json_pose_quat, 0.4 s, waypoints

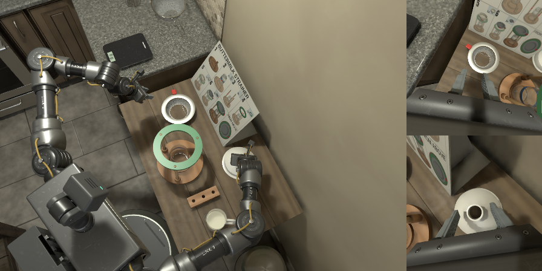R 703 -89 98, 36 34 -87, 68 -73 0, 70. L 544 384 235, 53 -5 -85, -9 -100 0, 34. Base. Camera 193 -336 1592, 27 27 -92, 75 -66 3
{"right": {"position": [0.703, -0.089, 0.098], "rotation": [0.094, -0.899, -0.355, -0.238], "gripper": 0.070}, "left": {"position": [0.544, 0.384, 0.235], "rotation": [0.012, 0.960, -0.043, 0.278], "gripper": 0.034}, "base": [0.000, 0.000, 0.000]}

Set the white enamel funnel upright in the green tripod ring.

{"right": {"position": [0.705, -0.087, 0.092], "rotation": [0.094, -0.899, -0.354, -0.240]}, "left": {"position": [0.544, 0.383, 0.235]}}
